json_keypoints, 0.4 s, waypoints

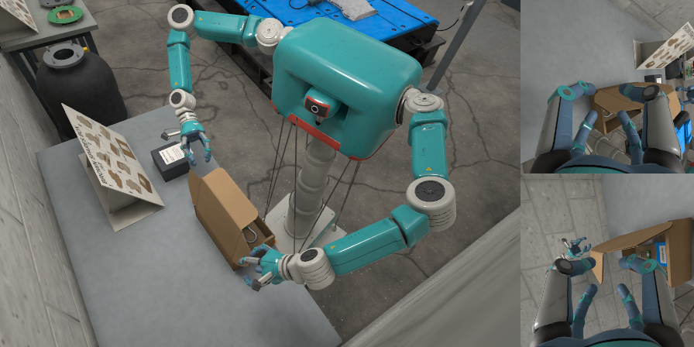R 464 -201 1101, 44 83 -34, -79 18 -59, 47, tips 0 -30 123, 30 0 123, 0 30 123, -30 0 123. L 616 162 1095, 22 -68 -70, 44 -57 69, 48, tips 0 31 123, 30 0 123, 0 -31 123, -31 0 123. Base. Camera 874 370 1953, -47 -37 -80, -66 75 5
{"right": {"points": [410.7, -300.8, 1142.2, 490.2, -207.2, 1121.1, 437.5, -195.3, 1081.6], "thumb": [0.0, -30.4, 123.3], "index": [30.3, 0.0, 123.1], "middle": [0.0, 30.0, 123.5], "ring": [-30.2, 0.0, 122.8]}, "left": {"points": [589.5, 243.4, 1178.9, 630.7, 142.6, 1118.3, 601.1, 181.4, 1071.3], "thumb": [0.0, 30.7, 123.2], "index": [30.5, 0.0, 123.2], "middle": [0.0, -30.5, 123.4], "ring": [-30.5, 0.0, 123.2]}, "base": [0.0, 0.0, 0.000]}

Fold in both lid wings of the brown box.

{"right": {"points": [423.5, -307.8, 1167.8, 508.5, -231.5, 1118.0, 458.8, -234.8, 1073.1], "index": [30.5, 0.0, 123.1], "middle": [0.0, 30.2, 123.4], "ring": [-30.3, 0.0, 122.7]}, "left": {"points": [589.7, 243.5, 1178.4, 630.8, 142.9, 1117.5, 601.5, 181.3, 1071.2], "thumb": [0.0, 30.2, 123.6], "index": [29.7, 0.0, 122.9], "middle": [0.0, -30.6, 123.9], "ring": [-30.4, 0.0, 123.8]}, "base": [0.2, 0.0, 0.000]}
